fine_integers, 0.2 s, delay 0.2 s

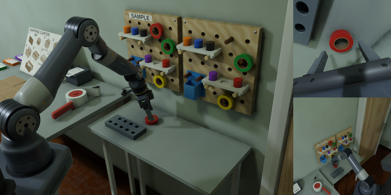R 541 -325 49, 8 -27 -96, 97 23 1, 80. Camera -618 -588 793, 85 20 -48, 19 -98 -8
54063,-32483,4895,18025,22782,-2393,8008

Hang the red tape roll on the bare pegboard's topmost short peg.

54252,-32123,4483,18126,22978,-2440,8008
